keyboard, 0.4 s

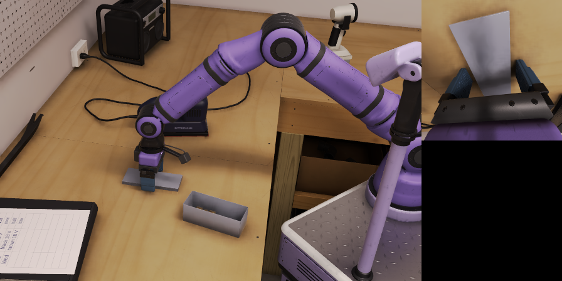R -125 970 1244, 0 100 -1, -16 -1 -99, 86. Camera 986, 3 56 83, 100 -5 0

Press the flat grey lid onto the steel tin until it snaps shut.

> w1 x31
